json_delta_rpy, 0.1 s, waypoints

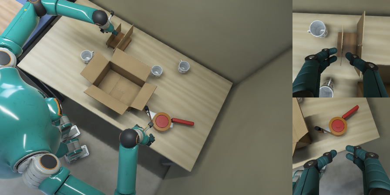R 483 -292 981, 41 0 -91, 25 -96 12, 22, tips 0 -20 146, 12 19 146, -12 19 146. L 594 340 908, 28 24 -93, 53 -85 -6, 20, tips 0 19 146, 12 -18 147, -12 -18 147. Base. Camera 322 -362 1991, 23 22 -95, 87 -47 11

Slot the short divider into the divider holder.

{"right": {"position": {"x": -0.4, "y": 0.0, "z": 0.3}, "grip": 0.17, "thumb": {"thumb_x": 0.0, "thumb_y": -0.3, "thumb_z": 0.1}, "index": {"index_x": 0.0, "index_y": -0.5, "index_z": 0.9}, "middle": {"middle_x": 0.0, "middle_y": -0.5, "middle_z": 0.9}}, "left": {"position": {"x": 0.0, "y": 0.0, "z": -40.0}, "rotation": {"roll": -0.3, "pitch": 0.0, "yaw": 0.5}, "grip": 0.06, "thumb": {"thumb_x": 0.0, "thumb_y": -9.6, "thumb_z": -3.1}, "index": {"index_x": 0.0, "index_y": 7.7, "index_z": -2.5}, "middle": {"middle_x": 0.0, "middle_y": 7.7, "middle_z": -2.5}}, "base": {"forward": 0.1, "left": -0.2, "turn_left": 0.0}}
